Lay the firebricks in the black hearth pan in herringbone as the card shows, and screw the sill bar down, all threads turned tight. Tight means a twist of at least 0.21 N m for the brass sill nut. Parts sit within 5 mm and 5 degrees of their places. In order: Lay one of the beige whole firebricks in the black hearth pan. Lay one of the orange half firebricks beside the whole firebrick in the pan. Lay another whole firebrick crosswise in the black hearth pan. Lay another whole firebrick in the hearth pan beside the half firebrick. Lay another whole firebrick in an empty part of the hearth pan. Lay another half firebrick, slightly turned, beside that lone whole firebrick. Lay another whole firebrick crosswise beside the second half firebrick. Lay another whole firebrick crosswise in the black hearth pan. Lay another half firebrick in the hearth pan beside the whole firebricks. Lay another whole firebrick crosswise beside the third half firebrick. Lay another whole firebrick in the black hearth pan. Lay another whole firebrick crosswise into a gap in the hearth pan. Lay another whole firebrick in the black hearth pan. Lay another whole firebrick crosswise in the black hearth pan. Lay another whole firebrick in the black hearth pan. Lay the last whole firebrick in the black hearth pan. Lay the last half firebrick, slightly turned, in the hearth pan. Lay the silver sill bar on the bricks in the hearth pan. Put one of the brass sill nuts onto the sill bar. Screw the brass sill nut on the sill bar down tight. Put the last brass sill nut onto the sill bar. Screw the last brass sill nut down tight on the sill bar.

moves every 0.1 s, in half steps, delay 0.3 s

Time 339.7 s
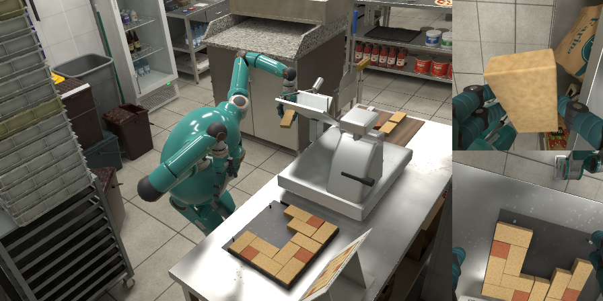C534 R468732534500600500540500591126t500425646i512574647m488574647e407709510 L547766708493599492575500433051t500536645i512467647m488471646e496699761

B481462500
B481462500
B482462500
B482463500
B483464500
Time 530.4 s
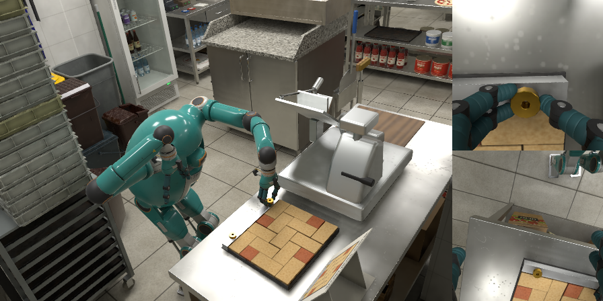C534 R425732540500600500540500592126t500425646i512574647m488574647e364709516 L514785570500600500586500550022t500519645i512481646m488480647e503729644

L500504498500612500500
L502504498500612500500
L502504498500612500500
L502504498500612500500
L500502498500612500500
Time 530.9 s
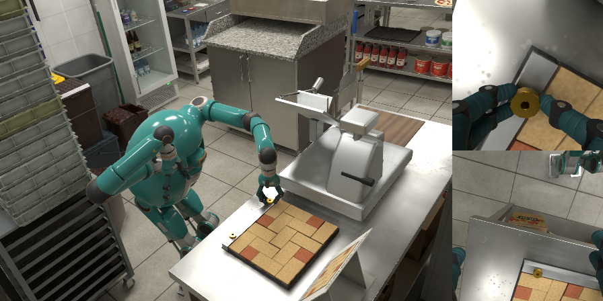C534 R425732540500600500540500592126t500425646i512574647m488574647e364709516 L514785569500600500587500450022t500519645i512481646m488480647e503729643

L500502498500612500500
L500502498500612500500
L500502498498612500500
L498502498498612500500
L498502500498610500500
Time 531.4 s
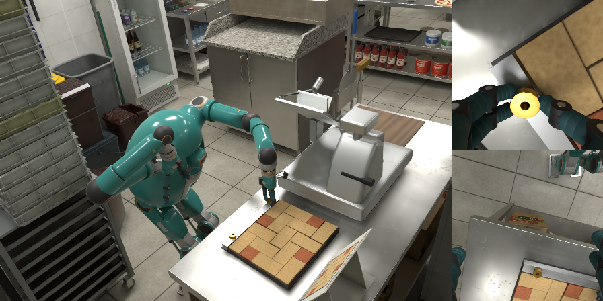C534 R425732540500600500540500592126t500425646i512574647m488574647e364709516 L514785569500600500500500400022t500519645i512481646m488480647e502729642

L498502502500610500500
L500502502500610500500
L500502502500610500500
L500502502500610500500
L502502502500612500500
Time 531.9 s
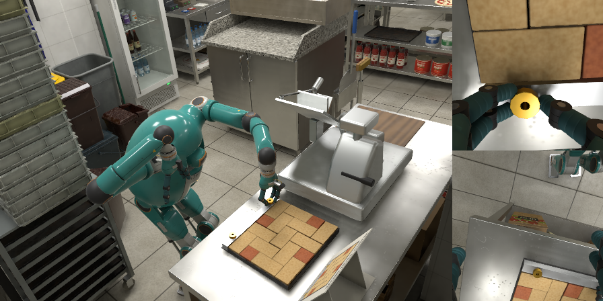C534 R425732540500600500540500592126t500425646i512574647m488574647e364709516 L513785569500600500413500451022t500519645i512481646m488480647e502729643

L502500502500612500500
L502500502498610500500
L502500502498610502500
L504500502500602502500
L502498500500564500500
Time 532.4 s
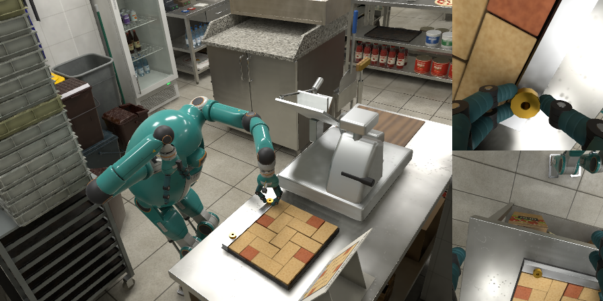C534 R425732540500600500540500592126t500425646i512574647m488574647e364709516 L513785570500600500414500552022t500519645i512481646m488480647e503729644

L502494500
L502494500500504500500
hold
hold
L502496498500494498500t500493497i500504498m500505498
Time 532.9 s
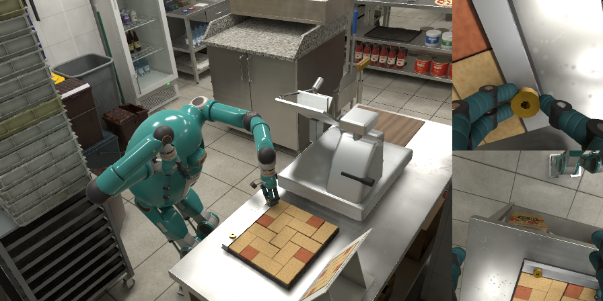C534 R425732540500600500540500592126t500425646i512574647m488574647e364709516 L513785570500600500459500591022t500519645i512481646m488480647e503729644

L504498498500482498500t500498499i500501499m500502499
L504498498500446500500t500501500i500499500m500499500
L502498498500410500500t500502500i500497500m500497500
L498500498500394500500t500502500i500496501m500495501
L498500498500390500500t500503500i500496500m500495500
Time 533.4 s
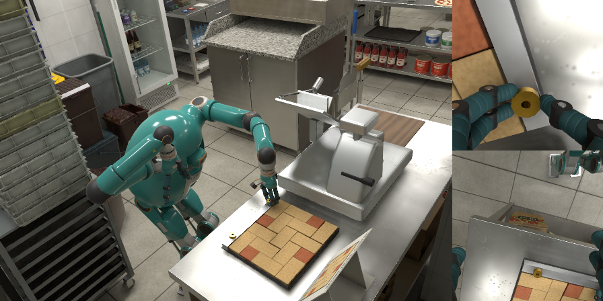C534 R425732540500600500540500592126t500425646i512574647m488574647e364709516 L513785570500600500449500586023t500521645i512481646m488480647e503729644

L498500498500390500500i500498500
L500500498500390500500
L500500500500390500500i500499500
L500500500500390500500m500501500
L500500498500392500500t500501500m500501500
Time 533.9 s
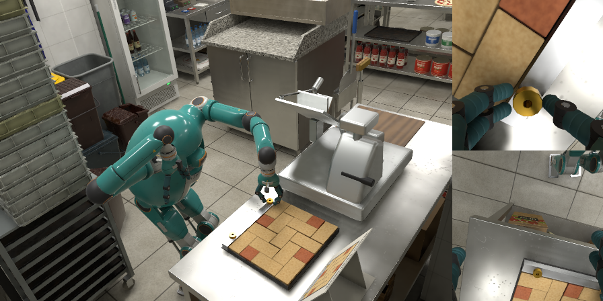C534 R425732540500600500540500592126t500425646i512574647m488574647e364709516 L513785569500600500400500503032t500525646i512477646m488475647e503728643

L500500498502392500500
L500500500502390500500
L502500500500390500500e502506500
L502500500500390500500
L502502500500390500500
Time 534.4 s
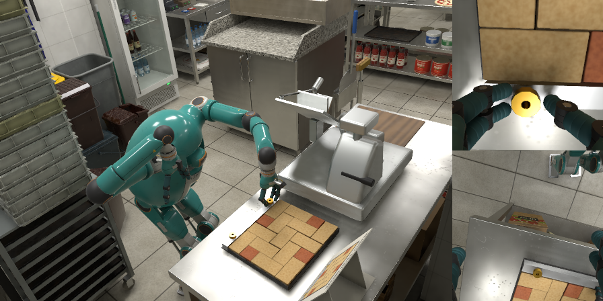C534 R425732540500600500540500592126t500425646i512574647m488574647e364709516 L513785569500600500447500415033t500526646i512476646m488475647e502728643

L502498500500390498500
L502500500500390500500
L502500500500390500500
L500500502500390500500
L500500502500392500500
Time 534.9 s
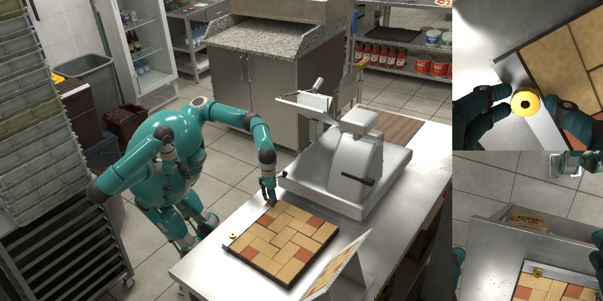C534 R425732540500600500540500592126t500425646i512574647m488574647e364709516 L514785569500600500547500412033t500526646i512476646m488475647e503729643

L500500502502392500500
L500500500502390500500
L500500500500390500500
L500500502500390500500
L500500502500390500500t500495500i500503501m500504500
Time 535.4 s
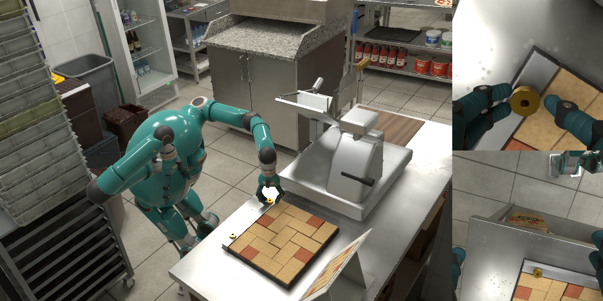C534 R425732540500600500540500592126t500425646i512574647m488574647e364709516 L514785569500600500600500496033t500526646i512476646m488475647e502728643

L500500502500390500500i500504501m500505500
L498500500500398500500t500495500i500504500m500505500
L498500500500438500500t500495500i500506500m500505500
L498500500500480500500t500497499i500503499m500502499
Lt500493497i500504498m500504498
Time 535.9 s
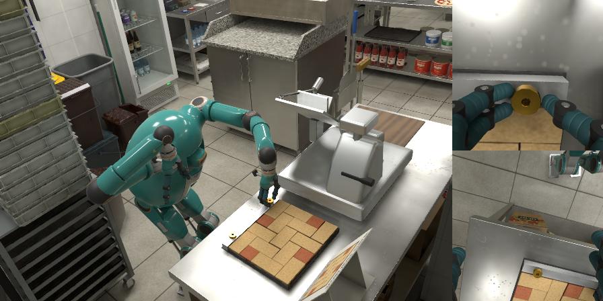C534 R425732540500600500540500592126t500425646i512574647m488574647e364709516 L514785570500600500554500584026t500522646i512478647m488479647e503728644

L500500500500500500500t500490496i500507498m500506498
L500500500500508500500
L500500500500548500500t500490497i500507498m500507498
L500500498500590500500
L500500498500610500500m500506498
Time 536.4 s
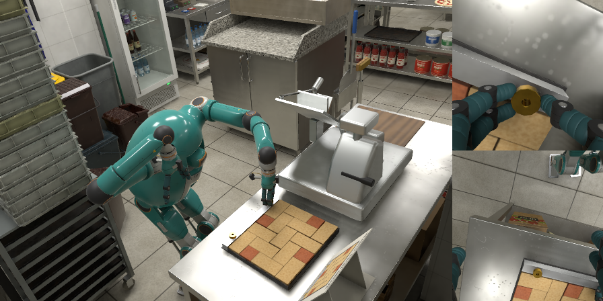C534 R425732540500600500540500592126t500425646i512574647m488574647e364709516 L514785570500600500539500592023t500521645i512481646m488481646e503728644

L500500500500614500500
L500500500500614500500
L500500500500614500500
L500500500500614500500
L500500500500612500500
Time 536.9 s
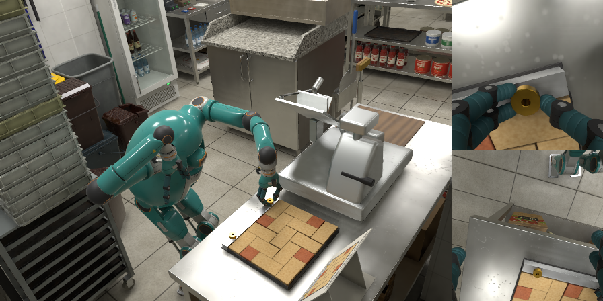C534 R425732540500600500540500592126t500425646i512574647m488574647e364709516 L514785569500600500596500528022t500520645i512481647m488481646e503728644

L500500500500612500500
L502500500500614500500
L502500500500614500500
L502500500500614500500
L502500500500614500500
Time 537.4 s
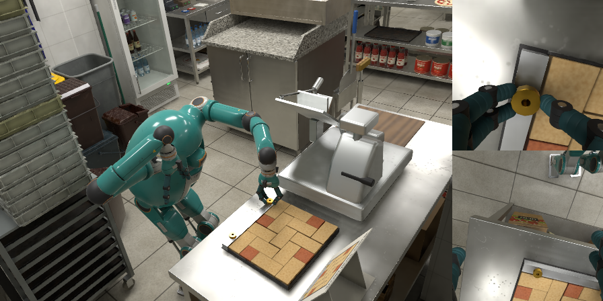C534 R425732540500600500540500592126t500425646i512574647m488574647e364709516 L513785569500600500570500429022t500520645i512481647m488481646e502728643

L502500500498612500500
L502500500498612500500
L502500500498614500500
L502500500500614500500
L502500500500614500500
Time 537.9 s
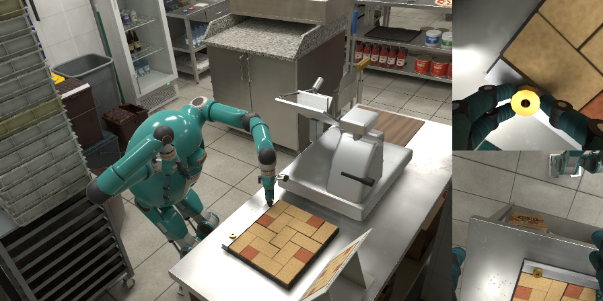C534 R425732540500600500540500592126t500425646i512574647m488574647e364709516 L513785569500600500471500404022t500520645i512480647m488481646e502729643

L502500500498614500500
L502500500498614500500
L504500500498614500500
L502500500500614500500
L502500498500612500500
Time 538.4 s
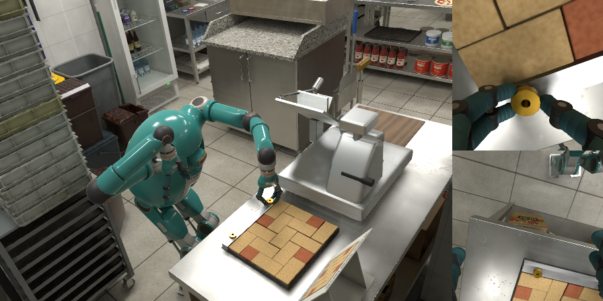C534 R425732540500600500540500592126t500425646i512574647m488574647e364709516 L513785570500600500402500481022t500520645i512481646m488481646e503729643

L502500498500612500500
L502500498498614502500
L502500498498606502500t500492497i500505498m500504499
L502500498498562500500t500497499i500502499m500501499
L500500498500508500500t500501500i500499500m500499500
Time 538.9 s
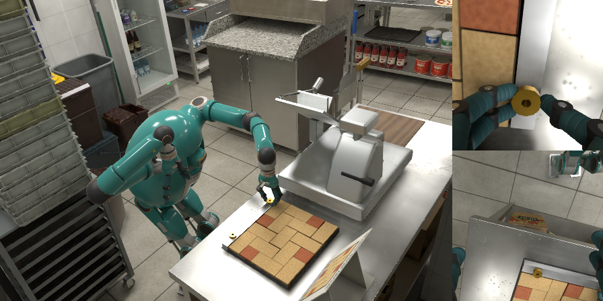C534 R425732540500600500540500592126t500425646i512574647m488574647e364709516 L513785570500600500437500577022t500520646i512481646m488482646e503729644

L498500498500450500500t500502500i500498500m500497500
L498500498500408500500t500503500i500496500m500496500
L500500498500390500500t500503500
L498500500500388500500
L498500500500388500500m500498500
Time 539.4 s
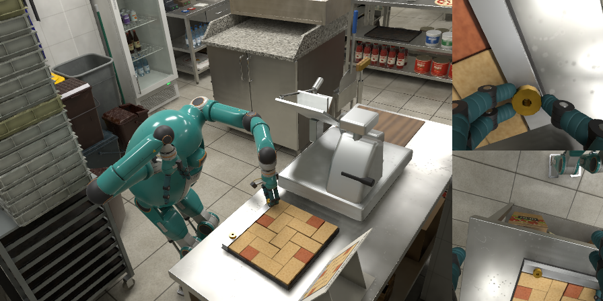C534 R425732540500600500540500592126t500425646i512574647m488574647e364709516 L513785570500600500446500584026t500523646i512480646m488480646e503729644

L500500498502388500500m500498501
L500500498502388500500
L500500500500388500500
L502500500500386498500i500499500
L502500500500386500500e500506496
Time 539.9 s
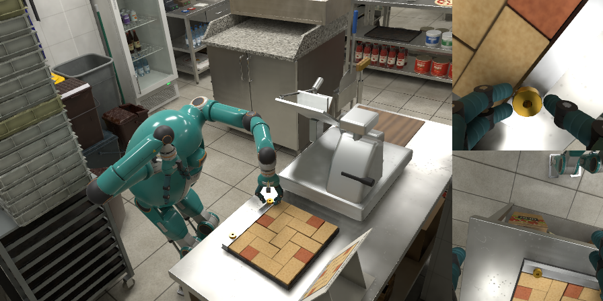C534 R425732540500600500540500592126t500425646i512574647m488574647e364709516 L513785569500600500400500494032t500525646i512476646m488476646e502728643

L500500498500388500500
L500502498500388500500
L502500498500388500500
L502500500500386500500
L502500500502386500500
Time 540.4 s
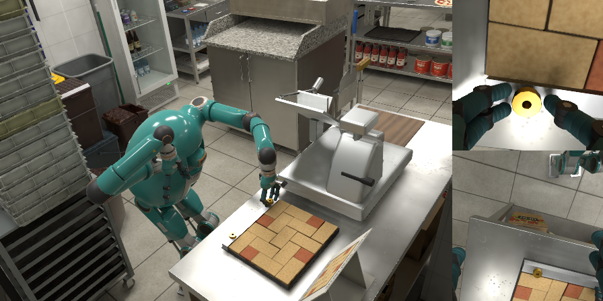C534 R425732540500600500540500592126t500425646i512574647m488574647e364709516 L513785569500600500458500409033t500525646i512476646m488475647e503729643

L502498500502388500500
L500500500500388500500
L500500502500388500500
L500500502500388500500
L502500502502388500500
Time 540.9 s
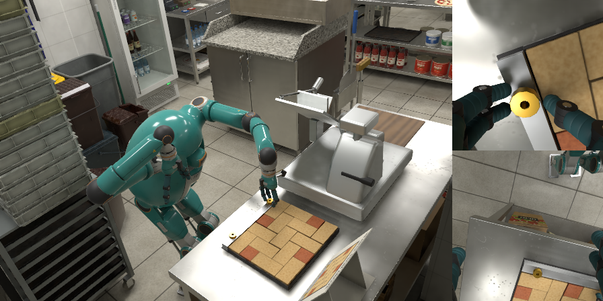C534 R425732540500600500540500592126t500425646i512574647m488574647e364709516 L514785569500600500560500420033t500525646i512475646m488475647e502729643

L500500502502388500500
L500500502500388500500
L500500502500386500500
L500502502500386500500t500495500i500504500m500505500
L498500500500388500500t500494500
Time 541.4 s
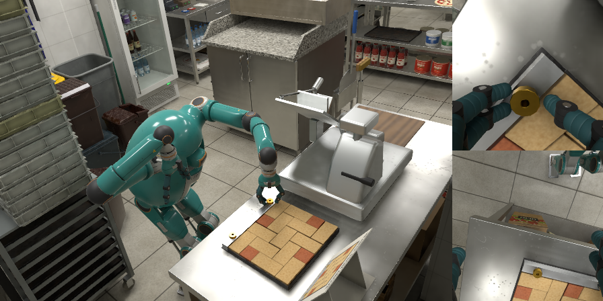C534 R425732540500600500540500592126t500425646i512574647m488574647e364709516 L514785569500600500599500514033t500525646i512475646m488475647e503728643

L498500500502396500500i500504500m500505500
L500500500502434500500t500496500i500504500m500505500
Lt500499499i500504500
Lt500496499i500501500m500502499
Lt500493497i500503499m500504498
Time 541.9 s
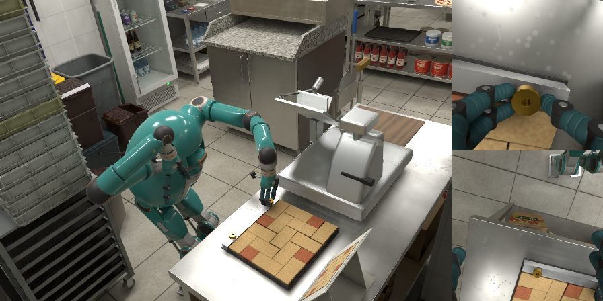C534 R425732540500600500540500592126t500425646i512574647m488574647e364709516 L514785570500600500542500591025t500521646i512479646m488480647e503728643

L500500500500508500500t500488496i500505498m500506497
L500500500498548500500t500488496i500506498m500507498
L500498500498590500500m500507498
L498498500500610500500i500508498
L498500500500614500500
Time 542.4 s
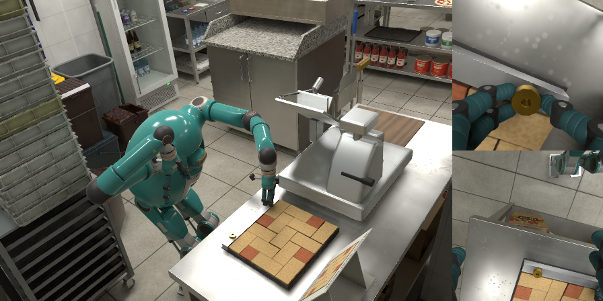C534 R425732540500600500540500592126t500425646i512574647m488574647e364709516 L514785570500600500544500590023t500520645i512480646m488482646e503728644

L498498500500614500500t500491497
L500498500500614500500
L500500500500614500500
L500500502500614500500
L500500502500612500500
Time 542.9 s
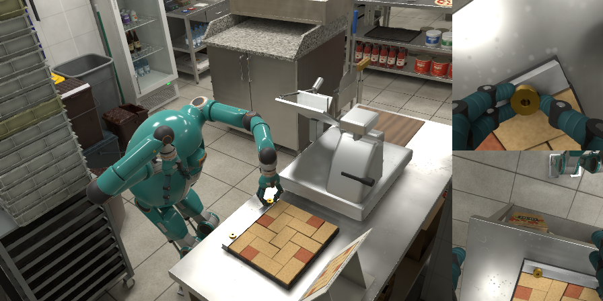C534 R425732540500600500540500592126t500425646i512574647m488574647e364709516 L514785569500600500600500507022t500519645i512480647m488482646e503728643

L502500502500612498500
L502500502500614498500
L502500502500614500500
L504500502500614500500
L504500502500612500500
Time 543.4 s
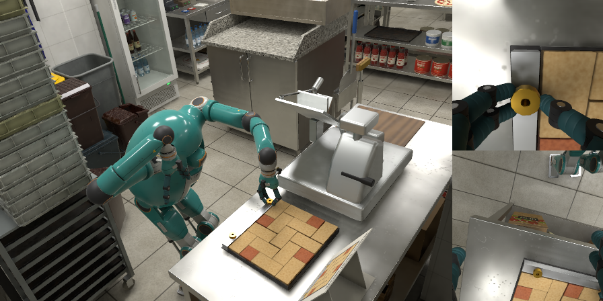C534 R425732540500600500540500592126t500425646i512574647m488574647e364709516 L513785569500600500553500416021t500519645i512480647m488482646e502729643

L504500502498612500500
L504500500498614500500
L504500500500614500500
L504500500500614498500
L504500500498612500500
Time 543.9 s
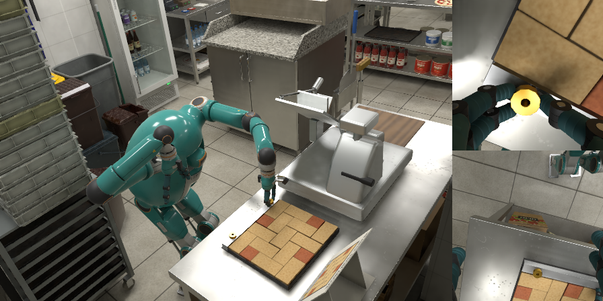C534 R425732540500600500540500592126t500425646i512574647m488574647e364709516 L513785569499600500451500413022t500519645i512480647m488482646e503729643

L504500500498612500500
L504500498498614500500
L504500498498614500500
L502500498500614500500
L502500498500614500500
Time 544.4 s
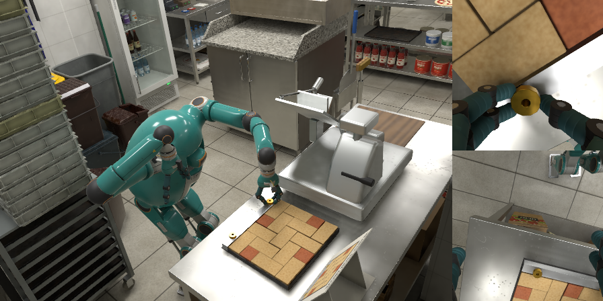C534 R425732540500600500540500592126t500425646i512574647m488574647e364709516 L513785570500600500400500503021t500519646i512480647m488482646e503729644

L502500498498614500500
L502500498498604500500t500492498i500506498m500504499
L500500498500560500500t500497499i500502499m500501499
L500498498500508500500t500501500i500499500m500499500
L498500498500452500500t500502500i500498500m500498500
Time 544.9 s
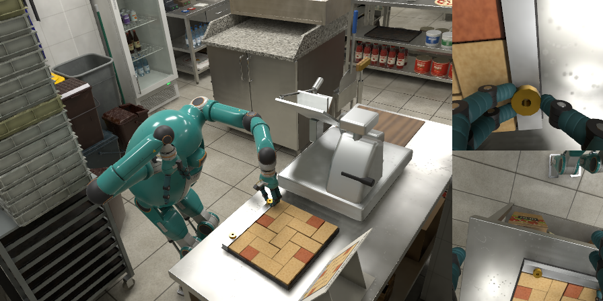C534 R425732540500600500540500592126t500425646i512574647m488574647e364709516 L513785570500600500454500589021t500520646i512480647m488482646e504729644

L498500498500408500500t500503500i500496500m500497500
L498500498500390500500t500503500i500496500m500496500
L500500498500386500500t500503500m500496500
L500500500500388500500i500499500
L500500500500388500500
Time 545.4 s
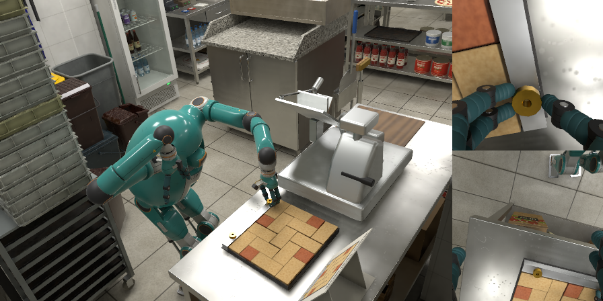C534 R425732540500600500540500592126t500425646i512574647m488574647e364709516 L513785570500600500430500571028t500523646i512477647m488479646e503729644

L500500500500386500500
L500500498502388500500
L500500498502388500500t500500499
L500500498500388500500e500506500
L502500500500386500500
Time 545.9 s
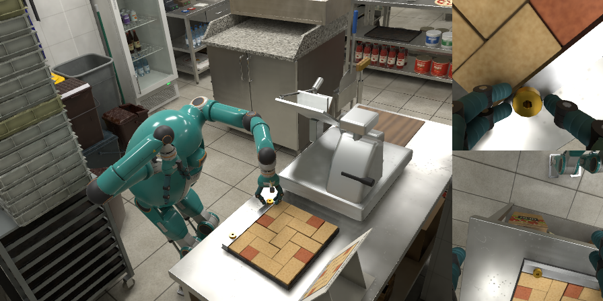C534 R425732540500600500540500592126t500425646i512574647m488574647e364709516 L513785569500600500404500472033t500526646i512476647m488476646e503728643

L502500500500386500500
L502498498500388500500
L502500500500388500500
L500500500500388500500
L502500500502388500500
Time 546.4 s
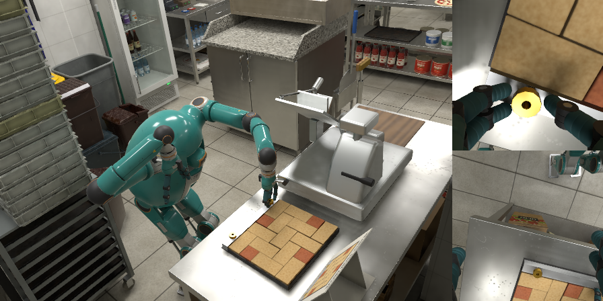C534 R425732540500600500540500592126t500425646i512574647m488574647e364709516 L513785569500600500478500402033t500526645i512476647m488476646e503729643

L502500502502388500500
L500500502500386500500
L500500502500386500500
L500502502502388500500
L500500500502388500500
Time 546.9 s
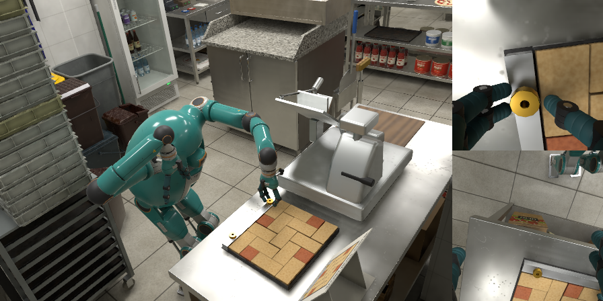C534 R425732540500600500540500592126t500425646i512574647m488574647e364709516 L514785569500600500575500434033t500526645i512476647m488476646e503729643

L500500500500388500500
L500500502500388500500
L500500502500386500500t500497500i500504500m500504500
L500500500500386500500t500496500i500505500m500505500
L498500500500396500500t500496500i500505500
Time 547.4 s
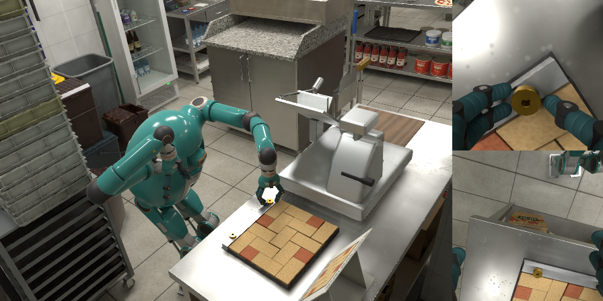C534 R425732540500600500540500592126t500425646i512574647m488574647e364709516 L514785569500600500594500535033t500526645i512476647m488476646e503728644

L498500500500436500500t500496500i500505500m500505500
L500500500500478500500t500496500i500499500
L500500500500496500500t500497499i500502499m500501499
Lt500494498i500505498m500503498
L500500500t500493497i500508498m500505498
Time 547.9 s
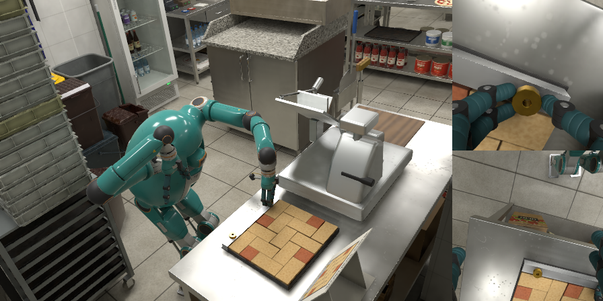C534 R425732540500600500540500592126t500425646i512574647m488574647e364709516 L514785570500600500538500592024t500522645i512480647m488481647e503728644

L500500500500508500500t500495498i500506498m500504499
L500500500500548500500t500494498m500504499
L500500500500592500500
L500500500500610500500i500506498
L500500500500612500500
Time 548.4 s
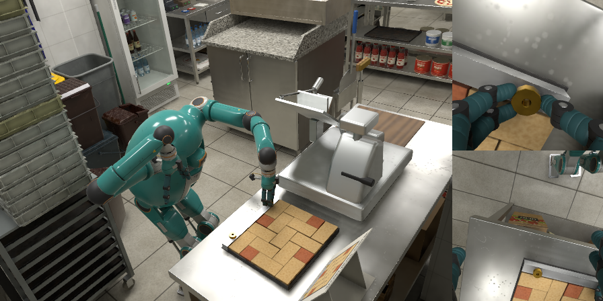C534 R425732540500600500540500592126t500425646i512574647m488574647e364709516 L514785570500600500552500586022t500521645i512480646m488482646e503728644

L500500500500614500500t500493498i500507498m500504499
L502500500500614500500t500492498i500508498m500505499
L502500500500614500500m500506499
L502500500500614500500
L502500500500614500500i500509497m500506498
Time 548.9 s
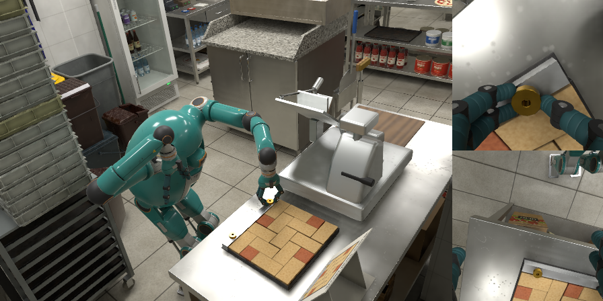C534 R425732540500600500540500592126t500425646i512574647m488574647e364709516 L514785569500600500600500497022t500520645i512480646m488482646e503728643

L502500500500614500500
L502500500498612498500
L502500500498612498500
L502500500500614500500
L502500500500614500500
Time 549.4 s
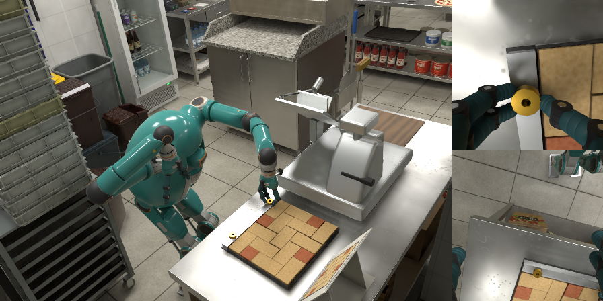C534 R425732540500600500540500592126t500425646i512574647m488574647e364709516 L513785569500600500544500410022t500520645i512480646m488482646e502729643

L504500500498614500500
L504500500498614500500
L502500500500612500500
L502500500500612500500
L502500498498614500500
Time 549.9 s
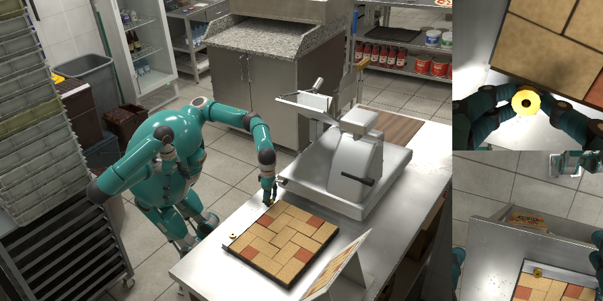C534 R425732540500600500540500592126t500425646i512574647m488574647e364709516 L513786569500600500441500419022t500520645i512480646m488483646e503729643

L502500498498614500500
L502500498498614500500
L502500498498614500500
L502500498500614500500
L500500498500614500500
